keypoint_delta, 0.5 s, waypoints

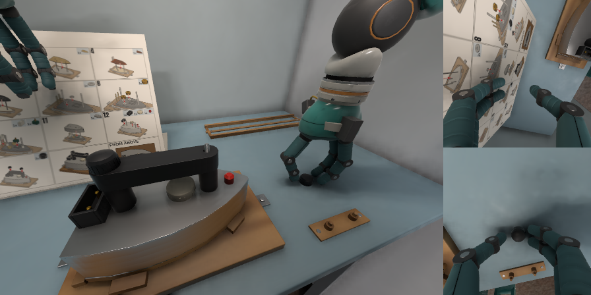R 173 204 224, -1 100 0, 100 1 5, 35, tips 0 -26 146, 12 26 147, -12 25 147. L -291 34 242, -1 100 0, 49 1 -87, 40, tips 0 30 146, 12 -27 146, -12 -28 147. Base. Head -8 32. Camera 225, 0 53 85, 100 0 0

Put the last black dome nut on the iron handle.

R500504500510501501490501500t500505500i500495500m500494500 L500500500502499496498499503t500500500i500500500m500500500 B500500500 E500500
